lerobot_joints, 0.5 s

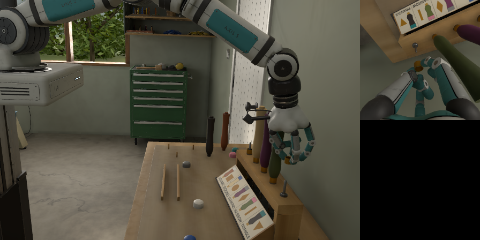R joints 11 63 58 10 47 -38, 803 -112 1105, 22 9 -97, 91 34 24, 39, tips 0 28 100, 16 -6 147, 16 22 147, -16 22 146, -17 -4 147. Torso joints 938. Base. Camera 494 -889 1418, 1 96 -27, 100 -1 3
{"j1.pos": 11.1, "j2.pos": 63.2, "j3.pos": 58.5, "j4.pos": 10.2, "j5.pos": 46.9, "j6.pos": -37.5, "grip.pos": 24, "thumb_x.pos": 0.0, "thumb_y.pos": 28.4, "thumb_z.pos": 99.9, "index_x.pos": 16.0, "index_y.pos": -5.8, "index_z.pos": 147.5, "middle_x.pos": 15.8, "middle_y.pos": 21.7, "middle_z.pos": 146.6, "ring_x.pos": -15.8, "ring_y.pos": 21.6, "ring_z.pos": 146.4, "little_x.pos": -16.5, "little_y.pos": -4.2, "little_z.pos": 147.2, "t1.pos": 938.1, "forward.pos": 0.0, "left.pos": 0.0, "turn_left.pos": 0.0}

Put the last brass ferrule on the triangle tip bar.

{"j1.pos": 11.0, "j2.pos": 67.2, "j3.pos": 57.2, "j4.pos": 10.7, "j5.pos": 43.8, "j6.pos": -38.2, "grip.pos": 24, "thumb_x.pos": 0.0, "thumb_y.pos": 28.5, "thumb_z.pos": 99.8, "index_x.pos": 8.5, "index_y.pos": -4.7, "index_z.pos": 144.0, "middle_x.pos": 15.7, "middle_y.pos": 21.7, "middle_z.pos": 146.6, "ring_x.pos": -16.2, "ring_y.pos": 22.4, "ring_z.pos": 146.7, "little_x.pos": -8.6, "little_y.pos": -4.3, "little_z.pos": 143.5, "t1.pos": 938.1, "forward.pos": 0.0, "left.pos": 0.0, "turn_left.pos": 0.0}
